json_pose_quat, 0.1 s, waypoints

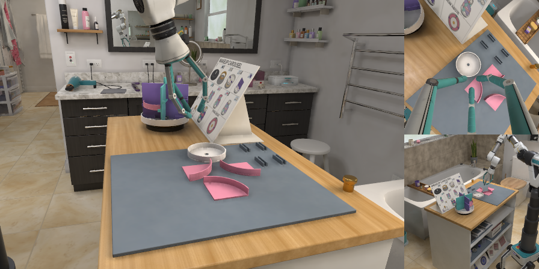R 255 -505 1031, 22 -29 -93, -75 -66 3, 26, tips 0 -19 200, 17 10 200, -17 10 200. Base. Camera -497 -625 1219, 94 11 -32, 13 -99 3
{"arm": {"position": [0.255, -0.505, 1.031], "rotation": [0.089, 0.896, -0.404, 0.161], "gripper": 0.026, "thumb": [0.000, -0.019, 0.200], "index": [0.017, 0.010, 0.200], "middle": [-0.017, 0.010, 0.200]}, "base": [0.000, 0.000, 0.000]}

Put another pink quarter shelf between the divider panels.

{"arm": {"position": [0.203, -0.546, 0.988], "rotation": [0.061, 0.960, -0.269, 0.053], "gripper": 0.027, "thumb": [0.000, -0.020, 0.200], "middle": [-0.018, 0.010, 0.200]}}
